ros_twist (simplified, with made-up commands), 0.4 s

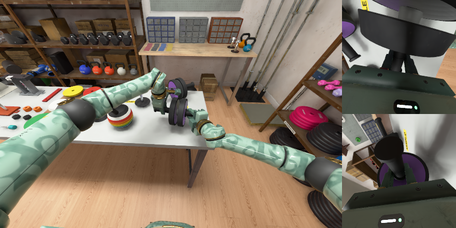R 586 -62 108, 87 38 -30, -33 1 -95, 28. L 615 77 99, 20 -9 -97, -96 19 -22, 29. Base. Head 4 45. Camera 138 5 546, 71 5 -71, 7 -100 0

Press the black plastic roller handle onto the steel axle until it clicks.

right_twist: {linear: {x: -0.004, y: 0.000, z: -0.070}, angular: {x: 0.13, y: 0.06, z: -0.08}}
right_gripper: {position: 0.018}
left_twist: {linear: {x: 0.007, y: -0.002, z: -0.053}, angular: {x: 0.14, y: 0.06, z: -0.09}}
left_gripper: {position: 0.001}
cmd_vel: {linear: {x: 0.000, y: 0.000}, angular: {z: 0.000}}
head: {pan: 0.00, tilt: 0.00}
